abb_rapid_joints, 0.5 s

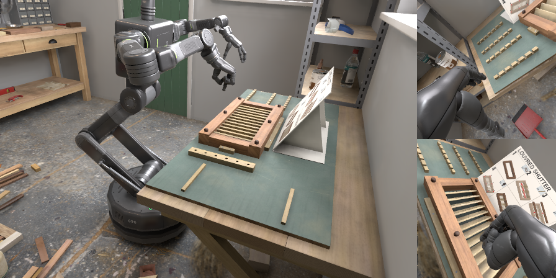R joints 94 58 -79 130 -112 72 -131, 428 -148 968, 2 1 -100, 90 44 2, 0, tips 21 44 80, 18 46 124, 6 43 75, -10 40 66, -22 39 60. L joints 106 101 -88 124 87 -65 14, 372 416 973, 0 -1 -100, -98 19 0, 96, tips 15 13 123, 21 -105 124, 4 -106 125, -12 -106 122, -28 -104 102. Torso joints 239. Base. Camera 622 -1276 1333, -19 86 -47, 97 24 5
T_ROB_R: MoveAbsJ [94.1,57.8,-78.8,129.7,-111.6,71.7,-131.1], vmax, fine, tool0;
T_ROB_R: g_MoveTo 0.0;
T_ROB_R: Set_thumb [21.0,43.9,80.3];
T_ROB_R: Set_index [17.7,46.4,124.0];
T_ROB_R: Set_middle [5.7,43.1,74.8];
T_ROB_R: Set_ring [-9.9,40.1,66.0];
T_ROB_R: Set_little [-21.8,38.8,59.7];
T_ROB_L: MoveAbsJ [106.0,101.2,-88.3,124.0,87.3,-65.3,13.6], vmax, fine, tool0;
T_ROB_L: g_MoveTo 96.0;
T_ROB_L: Set_thumb [14.8,12.6,122.8];
T_ROB_L: Set_index [21.0,-105.4,124.3];
T_ROB_L: Set_middle [3.8,-106.3,125.4];
T_ROB_L: Set_ring [-12.5,-106.4,122.0];
T_ROB_L: Set_little [-27.9,-104.3,102.2];
Set_torso [238.5];
Set_base [0.0,0.0,0.0];

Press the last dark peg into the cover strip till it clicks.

T_ROB_R: MoveAbsJ [95.1,67.6,-75.8,129.2,-102.1,70.3,-143.7], vmax, fine, tool0;
T_ROB_R: Set_thumb [21.0,44.1,80.3];
T_ROB_R: Set_index [17.6,48.1,124.4];
T_ROB_R: Set_middle [5.7,43.1,74.7];
T_ROB_R: Set_ring [-9.9,40.0,66.6];
T_ROB_R: Set_little [-21.8,38.8,59.6];
T_ROB_L: Set_thumb [14.9,12.6,122.8];
T_ROB_L: Set_index [20.9,-105.3,124.4];
T_ROB_L: Set_middle [3.9,-105.9,125.2];
T_ROB_L: Set_ring [-12.4,-106.8,122.0];
T_ROB_L: Set_little [-28.0,-103.9,102.2];
